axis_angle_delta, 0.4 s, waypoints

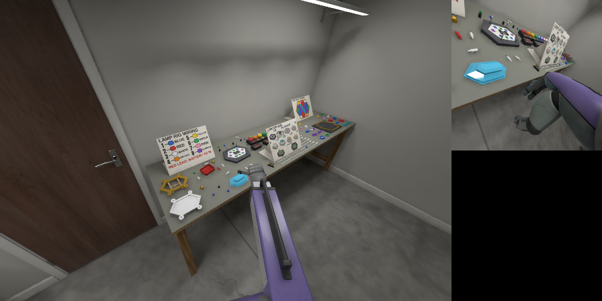R 638 -160 1004, 0 -1 -100, 80 -60 1, 44, tips 15 18 122, 24 78 123, 7 77 123, -9 32 79, -18 32 70. Base. Camera 41 154 1703, 80 -17 -57, -21 -98 0

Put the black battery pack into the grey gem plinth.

position: 0.0 0.0 0.0; rotation: 0.89 -0.23 0.40 0.6; gripper: 4.5; thumb: 0.0 0.0 0.0; index: 0.0 0.0 0.0; middle: 0.0 0.1 0.0; ring: 0.0 0.0 -0.1; little: 0.0 0.1 0.1
base: 5.2 -7.8 1.7
